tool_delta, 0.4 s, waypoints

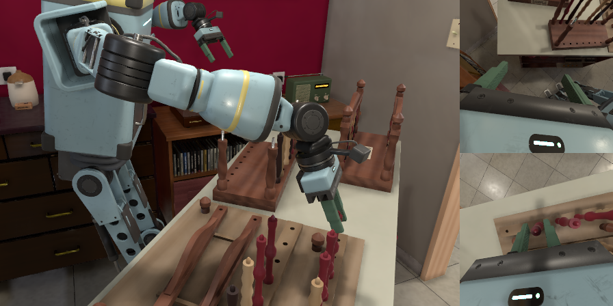R 215 422 609, 39 91 -16, -39 0 -92, 30. L -30 288 1530, 52 76 -38, -59 0 -81, 110. Base. Camera 585, 1 42 91, 100 -2 0

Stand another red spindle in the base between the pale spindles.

R501500498500500500471 L500500500 B500500500
